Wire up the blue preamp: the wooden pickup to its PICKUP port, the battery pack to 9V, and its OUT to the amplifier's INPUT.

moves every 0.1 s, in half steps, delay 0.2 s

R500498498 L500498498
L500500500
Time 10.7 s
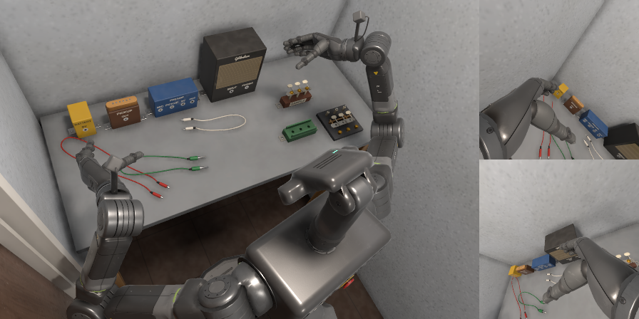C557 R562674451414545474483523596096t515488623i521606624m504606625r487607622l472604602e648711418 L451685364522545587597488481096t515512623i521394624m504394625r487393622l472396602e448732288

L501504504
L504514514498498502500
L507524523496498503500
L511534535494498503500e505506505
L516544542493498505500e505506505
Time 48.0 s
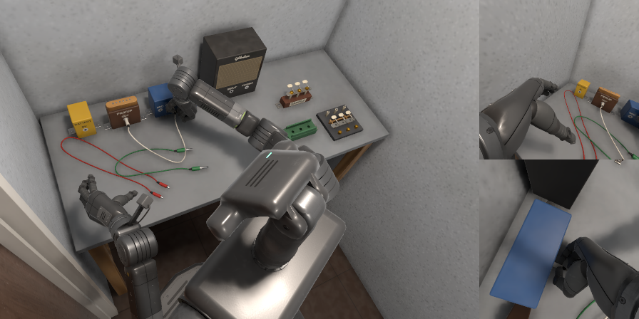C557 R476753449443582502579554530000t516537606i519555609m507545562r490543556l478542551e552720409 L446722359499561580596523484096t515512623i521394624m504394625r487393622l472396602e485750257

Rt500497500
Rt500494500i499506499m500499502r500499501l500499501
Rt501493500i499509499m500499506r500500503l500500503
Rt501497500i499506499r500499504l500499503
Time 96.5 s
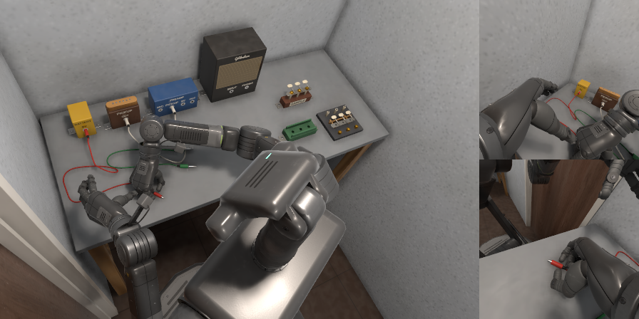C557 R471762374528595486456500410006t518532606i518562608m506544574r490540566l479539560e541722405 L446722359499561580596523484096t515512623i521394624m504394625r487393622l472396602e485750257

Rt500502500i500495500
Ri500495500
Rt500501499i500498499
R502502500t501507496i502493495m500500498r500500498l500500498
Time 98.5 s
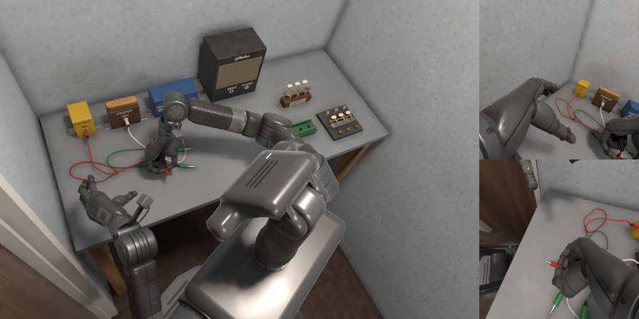C557 R478750390539586468409532474000t518536606i519555607m506545563r490542556l478541551e557716413 L446722359499561580596523484096t515512623i521394624m504394625r487393622l472396602e485750257

R517490538493562481500
R517492536494562483500
R515492538494562483500
R515494536492562487500
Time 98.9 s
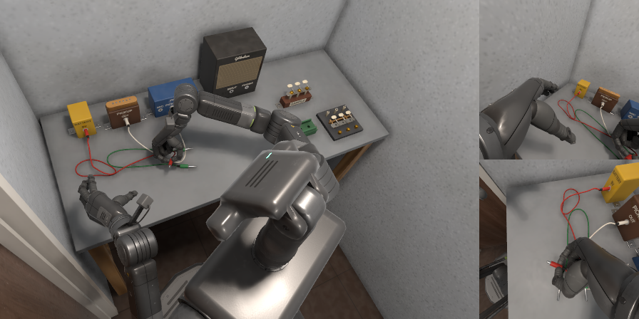C557 R481748397534579449412545512000t518536606i519555607m506546563r490543556l478542551e563714415 L446722359499561580596523484096t515512623i521394624m504394625r487393622l472396602e485750257

R515494536492564489500
R517494536492566489500
R515494536493564491500
R515498536495564493500
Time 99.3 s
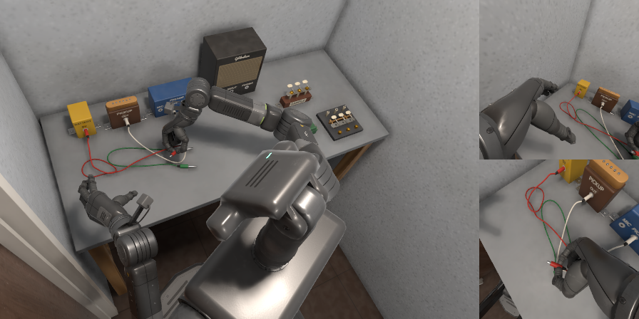C557 R484746404515574434429555545000t518536606i519555607m506546563r490543556l478542551e571712415 L446722359499561580596523484096t515512623i521394624m504394625r487393622l472396602e485750257

R515498536497564494500
R515500536497566494500
R515500534499566494500
R515502534499566494500
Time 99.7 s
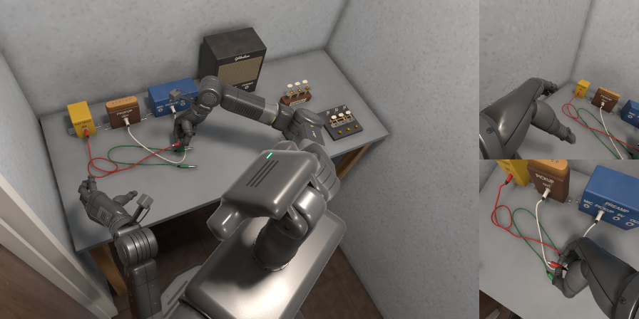C557 R486746412488571431458560568000t518536606i519555607m506546563r490543556l478542551e579710415 L446722359499561580596523484096t515512623i521394624m504394625r487393622l472396602e485750257

R513502535501566494500
R511504535503566492500
R511504535505564489500
R509506535505564489500
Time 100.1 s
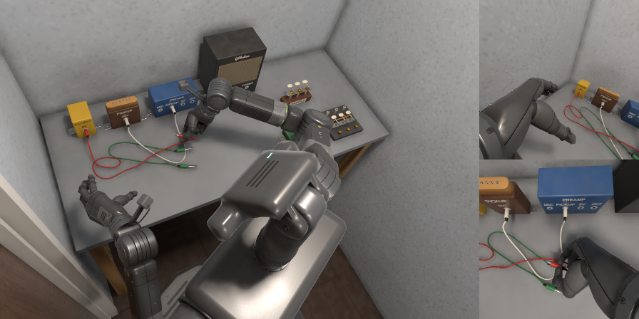C557 R488747420461572442495561579000t518536605i519555607m506546563r490543556l478542551e585709414 L446722359499561580596523484096t515512623i521394624m504394625r487393622l472396602e485750257

R509508537503564490500
R507508539500564488500
R504508544500566488500
R500510548500564486500e454514502
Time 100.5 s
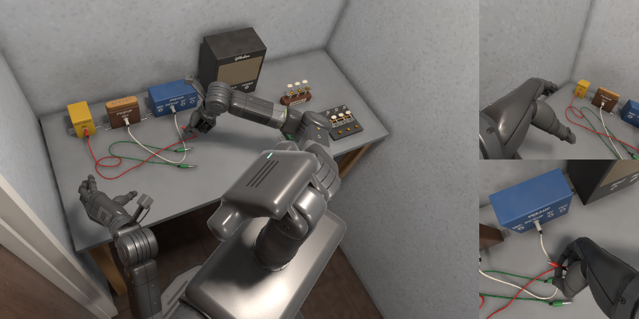C557 R490748428445576465534558574000t518536605i519555607m506546563r490543556l478542551e584711413 L446722359499561580596523484096t515512623i521394624m504394625r487393622l472396602e485750257

R497512551498558488500
R493512555497552490500
R489514554497540492500
R486512548497526494500
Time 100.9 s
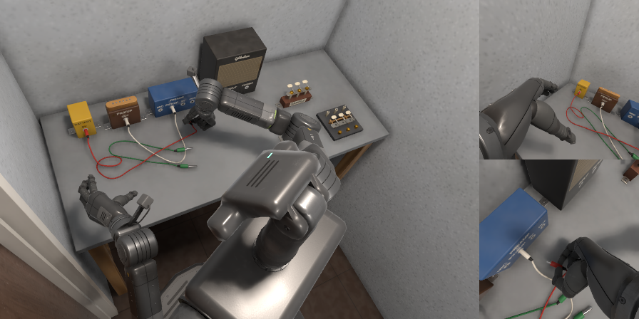C557 R490750438442581490566554551000t518536605i519555607m506546563r490543556l478542551e575714413 L446722359499561580596523484096t515512623i521394624m504394625r487393622l472396602e485750257

R488508532500514498500
R492502517
hold
R498498500
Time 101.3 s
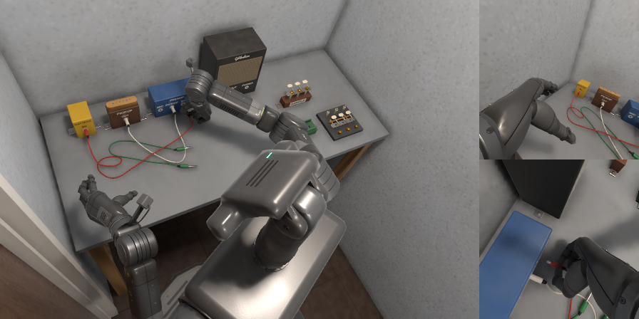C557 R488753449444583500578553535000t518536605i519555607m506546563r490543556l478542551e567715413 L446722359499561579596523484096t515512623i521394624m504394625r487393622l472396602e485750257

R498498498
hold
hold
hold
hold
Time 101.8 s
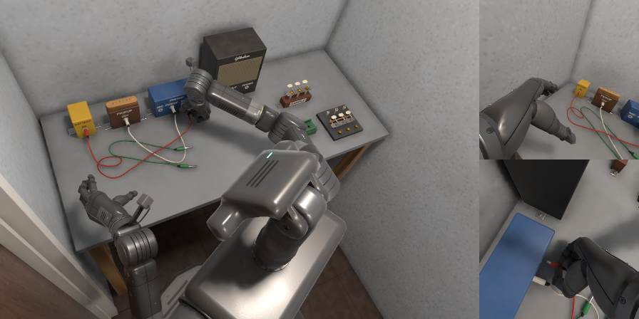C557 R488754450444583500577553535000t518536605i519555607m506546563r490543556l478542551e566715413 L446722359499561580596523484096t515512623i521394624m504394625r487393622l472396602e485750257

R498496498
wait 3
R498500500502502500500
R499500504504502501500
R497500506506502501500
R497496508504502501500
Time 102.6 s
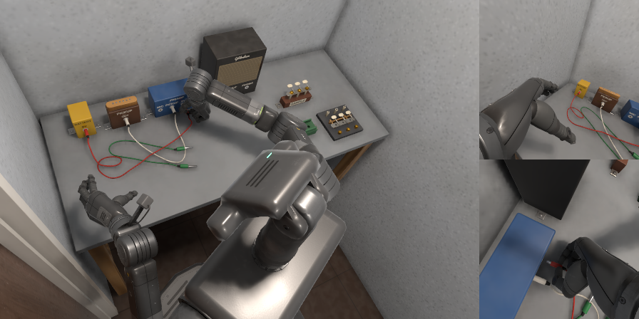C557 R487753450444583501578552535000t518536605i519555607m506546563r490543556l478542551e566715413 L446722359499561580596523484096t515512623i521394624m504394625r487393622l472396602e485750257

R495496507
R499498506
R500502502
R498504500
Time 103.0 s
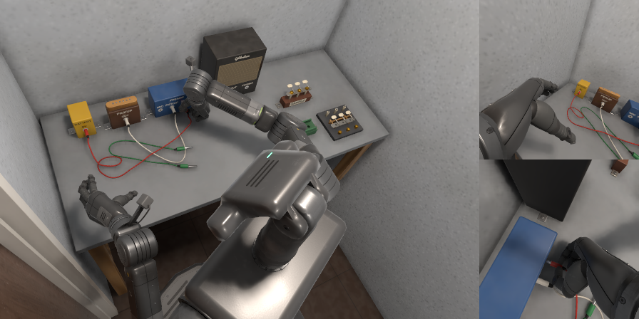C557 R487753452443582504578552535000t518536605i519555607m506546563r490543556l478542551e566715413 L446722359499561580596523484096t515512623i521394624m504394625r487393622l472396602e485750257

R496502499
R494498499
R494494499
R496494503
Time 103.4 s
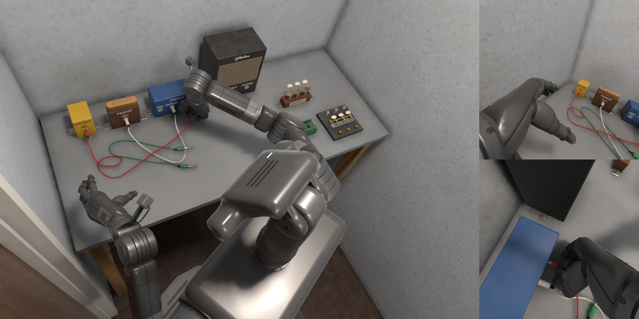C557 R487754452443582504578552535000t518536605i519555607m506546563r490543556l478542551e565716413 L446722359499561580596523484096t515512623i521394624m504394625r487393622l472396602e485750257

Rt502506498
R501498504t502506497
Rt502508496i502492495
Rt502510495i502490494
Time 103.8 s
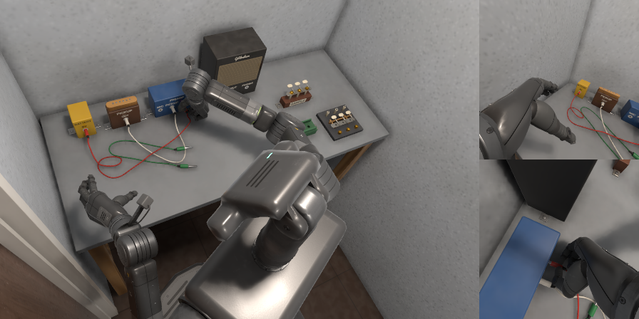C557 R486754452443582504578552535000t518536605i519555607m506546563r490543556l478542551e565716413 L446722359499561580596523484096t515512623i521394624m504394625r487393622l472396602e485750257

Rt502512494i502489493
Rt502514492i502487491
R497496504500504500500t504522486i504480485
R493494507496508501500t504523485i504479484
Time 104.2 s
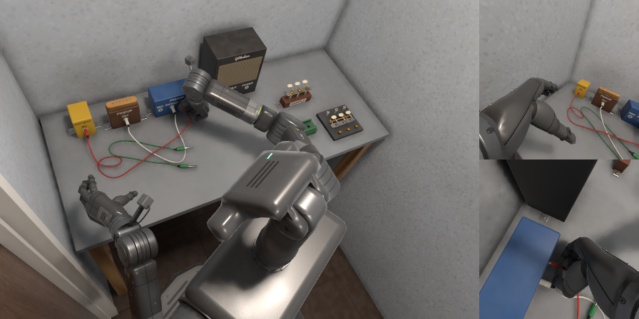C557 R486754452443582504577552535000t518536605i519555607m506546563r490543556l478542551e565715413 L446722359499561580596523484096t515512623i521394624m504394625r487393622l472396602e485750257

R491494511496508501500t504524484i504478483
R492496513496508501500i505478483
R494496515498506500500
R492496517498506500500
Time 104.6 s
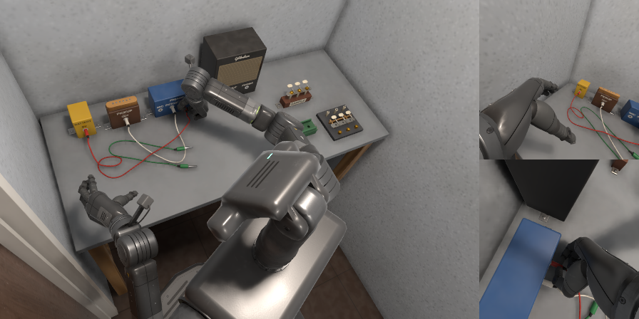C557 R486753453443582504579553532000t517537606i519555608m506546563r490543556l478542551e563715414 L446722359499561580596523484096t515512623i521394624m504394625r487393622l472396602e485750257

R492496517498504500500
R494496513
hold
R495496511500502502500
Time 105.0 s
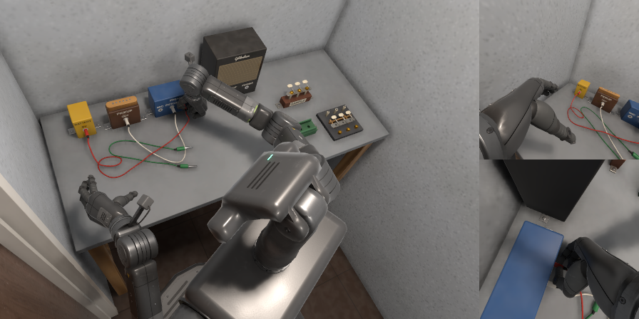C557 R485753454443582504580554528000t516537606i519555608m506546563r490543556l478542551e561715414 L446722358499560580596523484096t515512623i521394624m504394625r487393622l472396602e485750257

hold
hold
R497498504
R498498498
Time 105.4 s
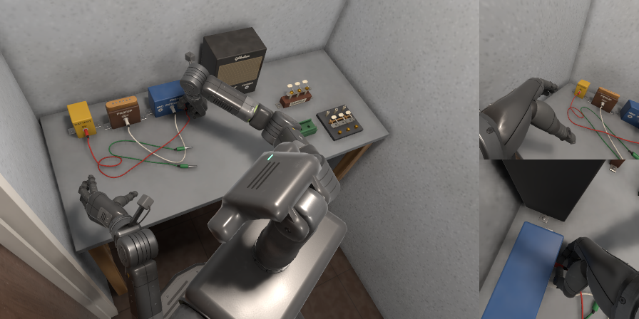C557 R485753454443582504579554527000t516537606i519555608m506546563r490543556l478542551e561715414 L446722358499560580596523484096t515512623i521394624m504394625r487393622l472396602e485750257

R499498496
Rt506521485i505479484
Rt502510494i502490494
Rt499500500i500500501
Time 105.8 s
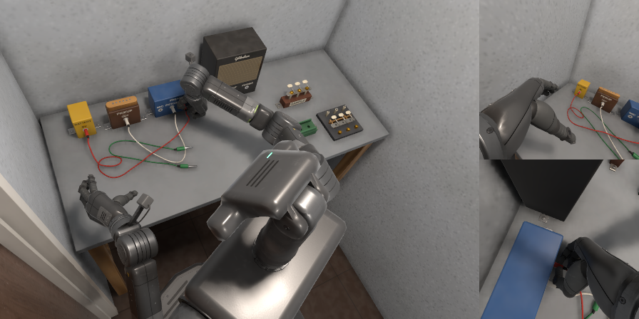C557 R485753454442582505579554527000t517537606i519555608m506546563r490543556l478542551e562716413 L446722359499561580596523484096t515512623i521394624m504394625r487393622l472396602e485750257

R498498498t499499500i500501500
Rt500498500i500502500
Rt500498499i500502499
Rt500496500i500503500
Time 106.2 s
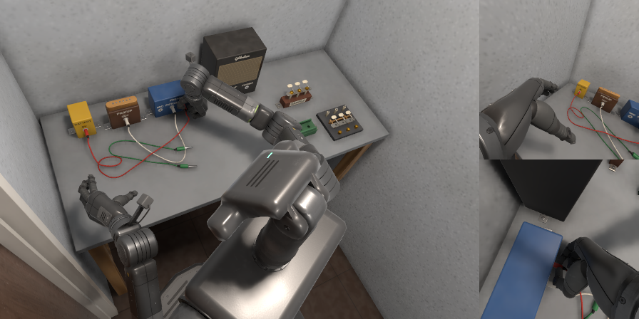C557 R485753454442582505579554527001t516535606i519557609m506546563r490543556l478542551e562716414 L446722359499561580596523484096t515512623i521394624m504394625r487393622l472396602e485750257

Rt500493501i499508500m500499505r500498504l500499504
Rt501496501m500499506r500499504l500499503
Ri499503499m500500506r500498507l501498505
Rm500500506l500500503
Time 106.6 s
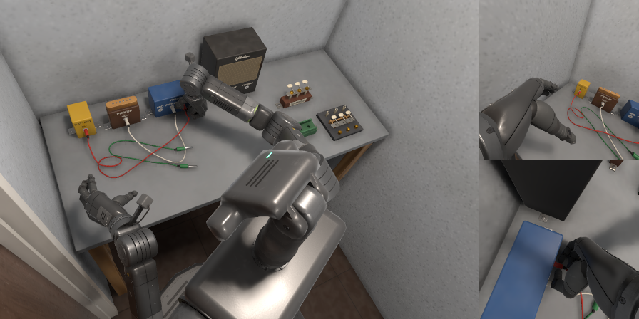C557 R485753454443582504579554527009t516530606i518563608m506545565r490542558l478541553e562716413 L446722359499561580596523484096t515512623i521394624m504394625r487393622l472396602e485750257

R507488495i500499500m500499505r500499505l500500503
R519472487502502500500m500500502r500500502l500500502
R531454474508506503500m500500502r500500502e543490504
R537444457517510508500l500500501
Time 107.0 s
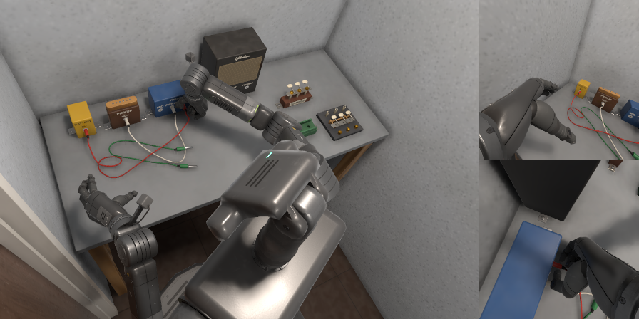C557 R486752453443582505579554527010t517529607i518564608m506544573r490540565l478540557e562716413 L446722359499561580596523484096t515512623i521394624m504394625r487393622l472396602e485750257

R546440453522506517500l500500501
R554444454524498527500m500500501
R556450464518490532500
R549460471512486531500t500499500i500501500
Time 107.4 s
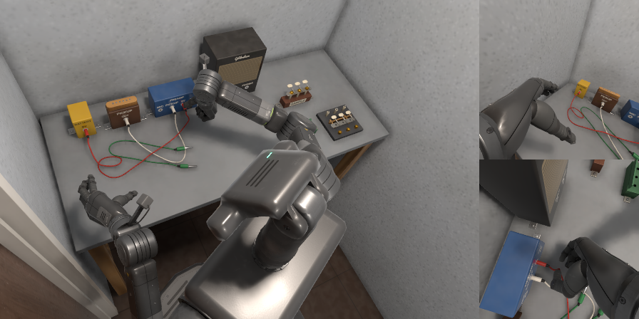C557 R494741446437575517576557530010t517529607i518564608m506544574r490540566l478540559e573714413 L446722359499561580596523484096t515512623i521394624m504394625r487393622l472396602e485750257

R536470479507488525500t500498500i500502500l501499501e589484472
R524478487505490520500e563498469
R513488492502494512500e533506477
hold
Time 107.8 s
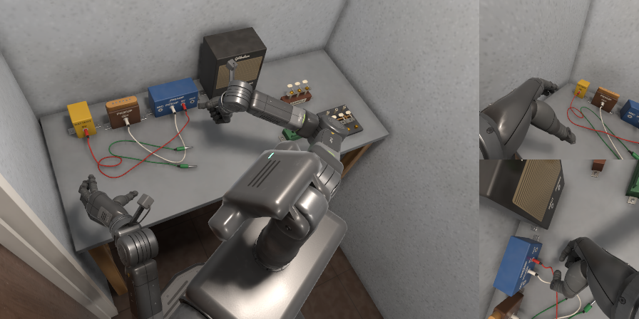C557 R503733441422560517561568541012t517528606i518566608m506544574r490540566l479539559e595709409 L446722359499561580596523484096t515512623i521394624m504394625r487393622l472396602e485750257

hold
hold
hold
hold
R498500500
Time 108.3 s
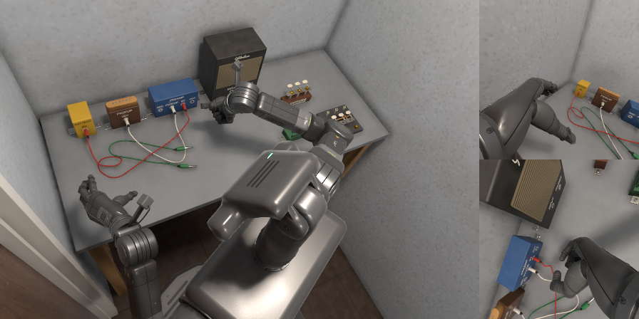C557 R504732441419557516558570542012t517528607i518566608m506544574r490540566l479539560e600710406 L446722359499561580596523484096t515512623i521394624m504394625r487393622l472396602e485750257

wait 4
R492496501502498500500
R485492506506496503500
R474486514511492507500
R460478517519486508500
R448468521526480511500
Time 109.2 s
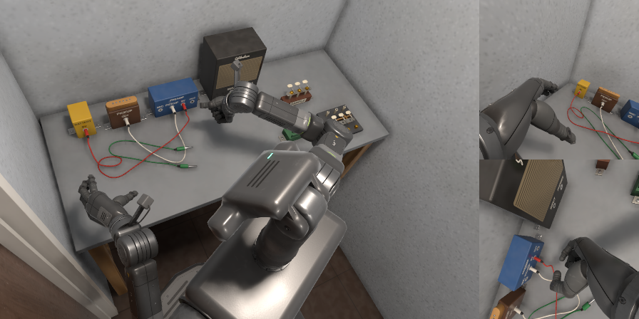C557 R503732441419556516556570544012t517528607i518566608m506544574r490540566l479539560e599711407 L446722359499561580596523484096t515512623i521394624m504394625r487393622l472396602e485750257

R437458527534476514500
R427450528542472515500e476500513
R419438525550468513500e470498516
R410426520558462512500e466498517
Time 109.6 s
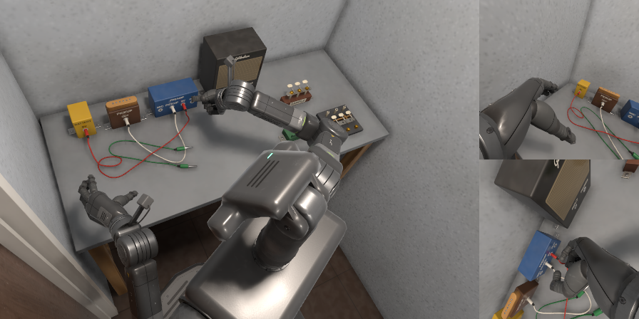C557 R493726446413547514545564562012t517528607i518566608m506544574r490540566l479539560e595712408 L446722359499561580596523484096t515512623i521394624m504394625r487393622l472396602e485750257

R405414513568458513500e460498517
R399404501578456512500e456496520
R397394487588456508500e452494520
R397388471596454507500e447488523
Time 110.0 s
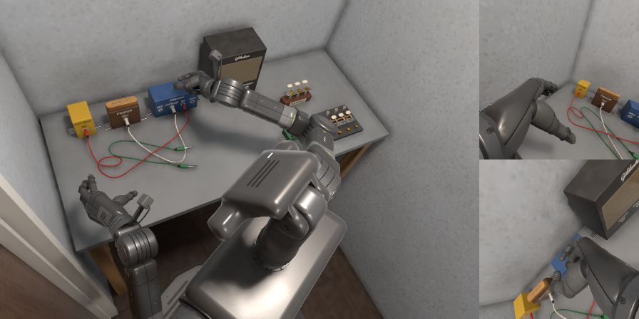C557 R476712450407535507521537590012t517528607i518566608m506544574r490540566l479539560e588711411 L446722359499561580596523484096t515512623i521394624m504394625r487393622l472396602e485750257

R399386451605454504500e445484524
R402392430615454503500e443478524
R407398411623456502500e441472524
R414414397629456499500
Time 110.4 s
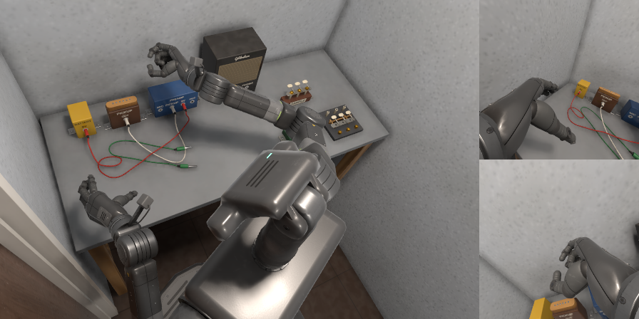C557 R455691445405530497490475596012t517528607i518566608m506544574r490540566l479539560e577709416 L446722359499561579596523484096t515512623i521394624m504394625r487393622l472396602e485750257

R422432383635458498500
R433454378639460500500
R443480376643460499500
R455504387643458499500
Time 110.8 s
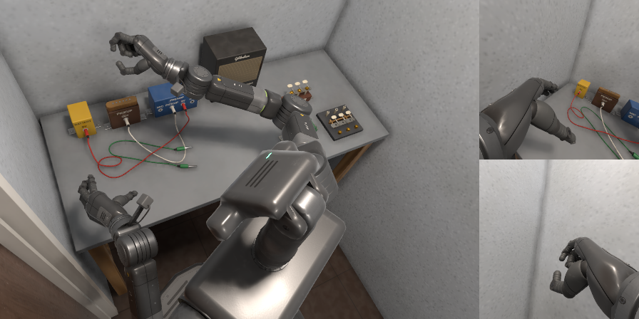C557 R438674426406534497467413537012t517528607i518566608m506544574r490540566l479539560e565702421 L446722359499561580596523484096t515512623i521394624m504394625r487393622l472396602e485750258

R465526402641458497500
R476544423639458496500
R485556448634458494500
R495564474632458491500
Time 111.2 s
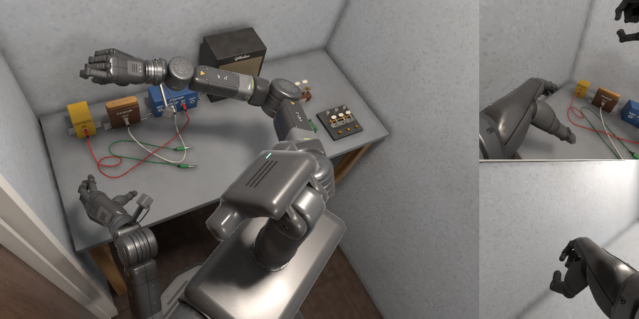C557 R428673404406534505470426440012t517528607i518566608m506544574r490540566l479539560e555691425 L446722359499561580596523484096t515512623i521394624m504394625r487393622l472396602e485750258

R503566504623460488500
R510560527615460485500
R518550546604464480500
R524540557596466477500e484436498
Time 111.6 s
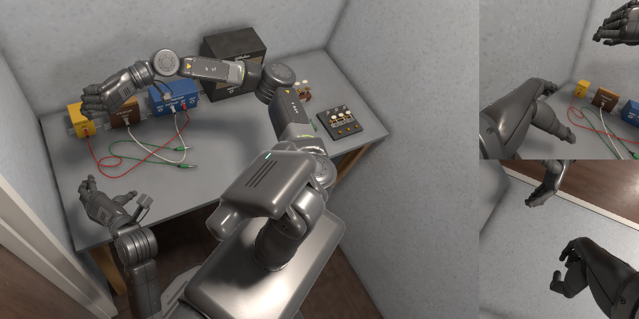C557 R427686398406532508493506400012t517528607i518566608m506544574r490540566l479539560e547678426 L446722359499561580596523484096t515512623i521394624m504394625r487393622l472396602e485750258

R527528567585470475500
R530516573575476472500
R530506571565480473500
R529496565555484475500
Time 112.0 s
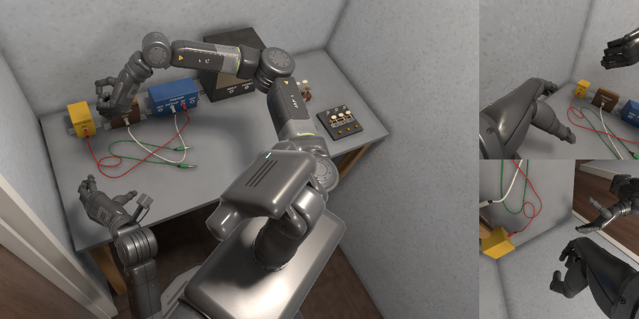C557 R431695410408539510520566428012t517528607i518566608m506544574r490540566l479539560e544667426 L446722359499561580596523484096t515512623i521394624m504394625r487393622l472396602e485750257

R527492555543488478500
R524490543534492481500e497468494
R518492532524496487500
R511492519515498492500
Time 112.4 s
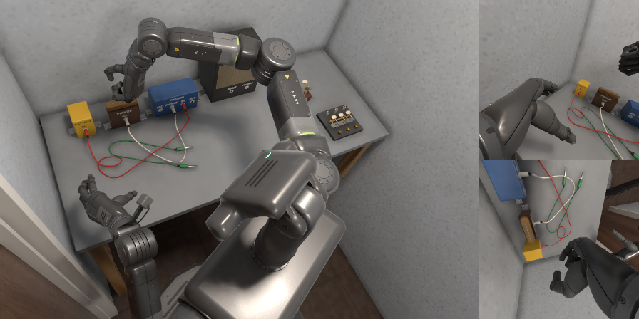C557 R437696424414549516540583462012t517528607i518566608m506544574r490540566l479539560e542659425 L446722359499561580596523484096t515512623i521394624m504394625r487393622l472396602e485750257

hold
hold
R499498496500500500500
hold
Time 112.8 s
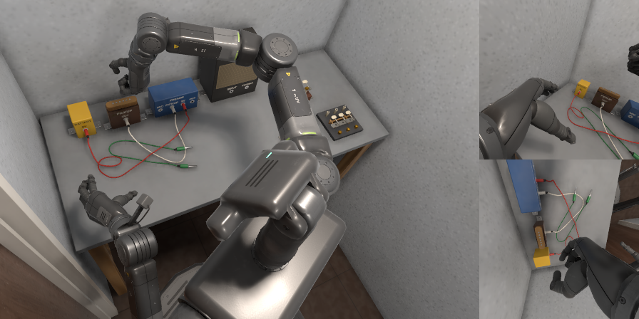C557 R440695429417552520547584473012t517528607i518566608m506544574r490540566l479539560e542656425 L446722359499561580596523484096t515512623i521394624m504394625r487393622l472396602e485750257

hold
R500496498
R500498498
R503502496501508496500
R509510491505518491500
R516516486508530485500
R524522483509538479500
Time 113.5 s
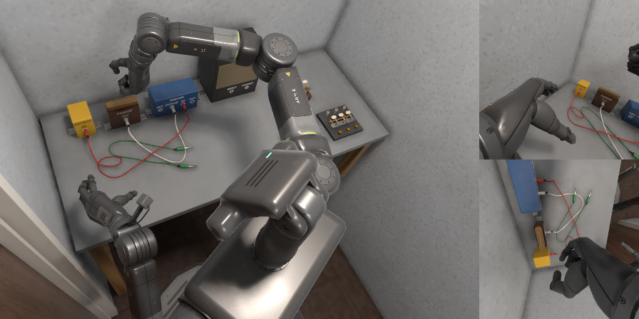C557 R440695429418553522547584472012t517528607i518566608m506544574r490540566l479539560e542656424 L446722359499561580596523484096t515512623i521394624m504394625r487393622l472396602e485750257

R528530480511544474500
R529536478512550470500
R533540477512552466500
R534542479509552464500
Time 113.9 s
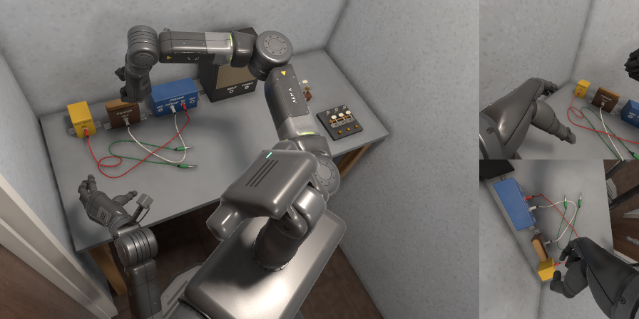C557 R445700427434561543550579465012t517528607i518566608m506544574r490540566l479539560e537653423 L446722359499561580596523484096t515512623i521394624m504394625r487393622l472396602e485750257

R536546481509552462500
R536548481507552463500
R538554481505550461500
R538558481501548460500
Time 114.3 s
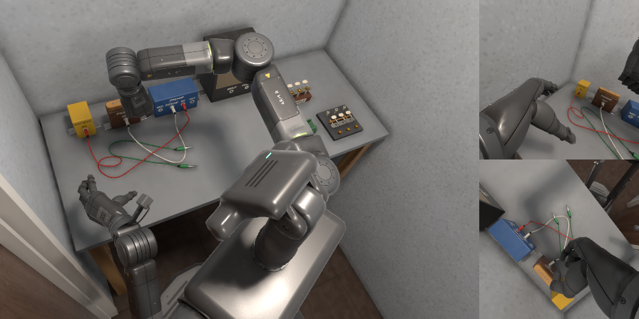C557 R453710424470569566553569452012t517528607i518566608m506544574r490540566l479539560e525653417 L446722359499561580596523484096t515512623i521394624m504394625r487393622l472396602e485750257

R540566483496548458500e445538467
R542572482494548458500e449538464
R544580484489546459500
R544588484481544464500
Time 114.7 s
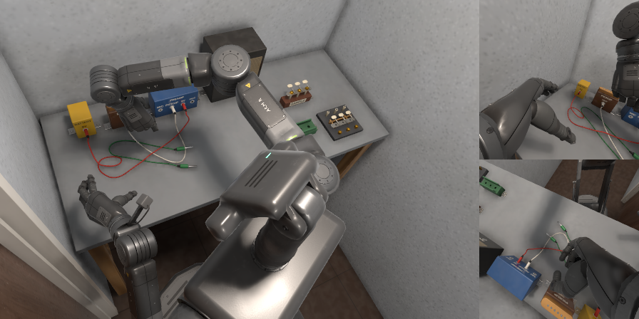C557 R463722421513571570552555434012t517528607i518566608m506544574r490540566l479539560e514660411 L446722359499561580596523484096t515512623i521394624m504394625r487393622l472396602e485750257

R545594488472542471500
R541590490469536480500
R533574494472528490500
R526560495477520497500
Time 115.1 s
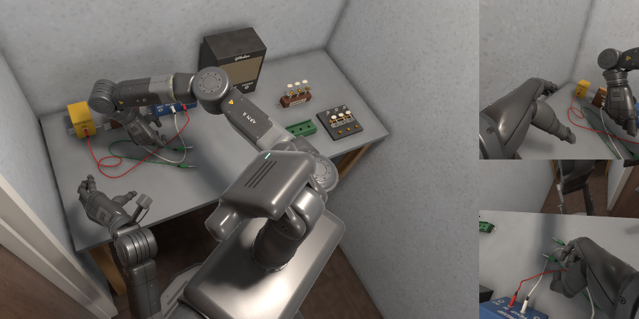C557 R473739417551570551540534415012t517528607i518566608m506544574r490540566l479539560e506674406 L445722359499561580596523484096t515512623i521394624m504394625r487393622l472396602e485750257

R514536498486512502500
R508520499492506501500
hold
R502500498
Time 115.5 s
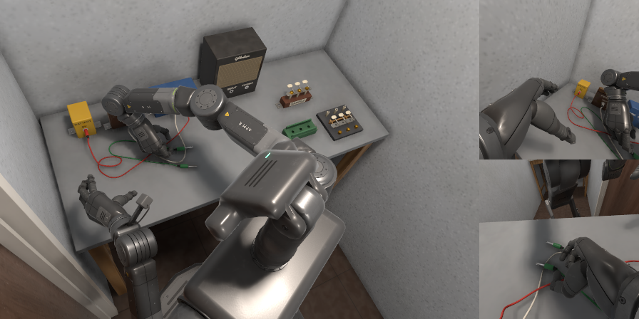C557 R478752416560574530527517405012t517528607i518566608m506544574r490540566l479539560e506686404 L446722359499561580596523484096t515512623i521394624m504394625r487393622l472396602e485750257

hold
hold
hold
hold
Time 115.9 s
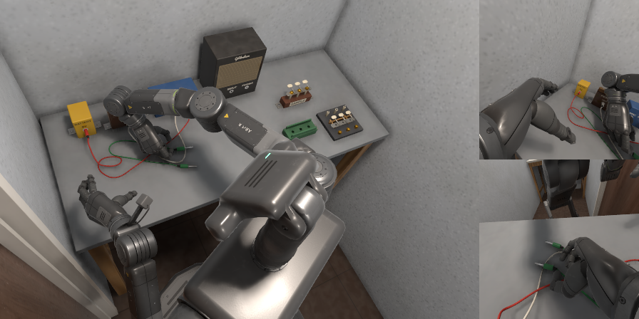C557 R479753415561574529526516405012t517528607i518566608m506544574r490540566l479539560e506687403 L445722359499561580596523484096t515512623i521394624m504394625r487393622l472396602e485750257

hold
R504496497
hold
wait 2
R506502501493500507500
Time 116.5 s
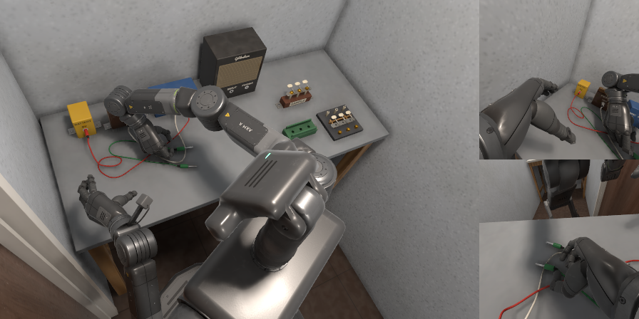C557 R479753415560574529526516405012t517528607i518566608m506544574r490540566l479539560e507686404 L446722359499561580596523484096t515512623i521394624m504394625r487393622l472396602e485750257

R514508502486498514500
R523514505480496519500
R525518505477496521500
R525520505477498521500
R523522505478498519500
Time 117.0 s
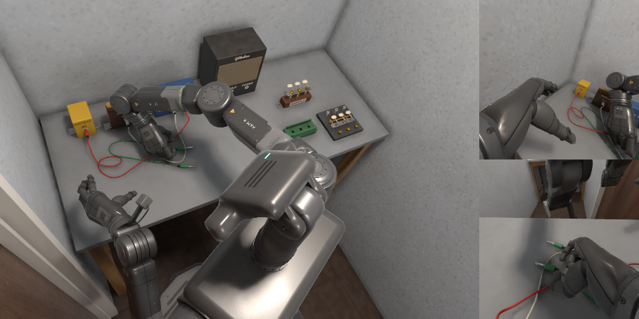C557 R481755416554581524526510404012t517528607i518566608m506544574r490540566l479539560e512686408 L445722359499561580596523484096t515512623i521394624m504394625r487393622l472396602e485750257

R516522502
R508520499495500505500
R502514498
R500510498500500500500t500503500i500497500
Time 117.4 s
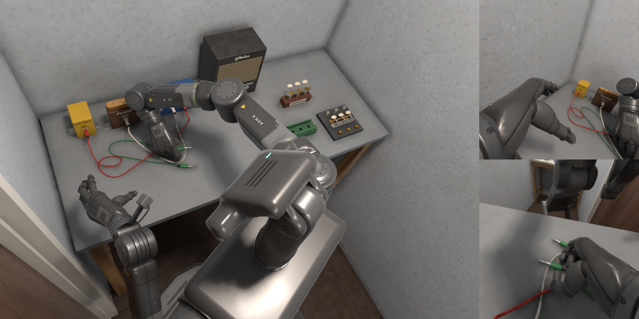C557 R485760417544589513527500404013t517528607i518566608m506544574r490540566l479539560e520688414 L446722359499561580596523484096t515512623i521394624m504394625r487393622l472396602e485750257

Rt500505500i500495500
Ri501495500
Ri501495500
Ri500495500
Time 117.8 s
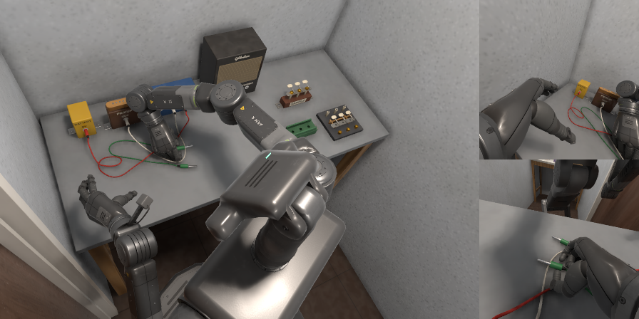C557 R485762417543589512527500404010t518529607i518564608m506544574r490540566l479539560e519689413 L446722359499561580596523484096t515512623i521394624m504394625r487393622l472396602e485750257

Rt499503500i500495500
Rt499503500i500495500
Rt500502499i501497499
Rt500509495i502491495m500500497r500500498l500501498
